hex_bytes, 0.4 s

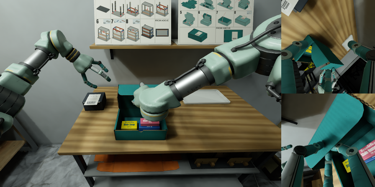R 3 313 467, -15 46 87, 7 89 -46, 14, tips 0 -20 148, 10 7 146, -10 7 146. L -194 271 558, 59 78 23, 10 -35 93, 103, tips 0 60 146, 52 -30 147, -52 -30 147. Base. Head 0 33. Camera 520, 0 55 84, 100 0 0

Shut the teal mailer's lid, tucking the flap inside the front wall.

7FA88F7A17A28E686FBB38007C47F982E81E7FB7D98107FB5AC992AEB77E81E98C453800800800800800800800800800800800800800800
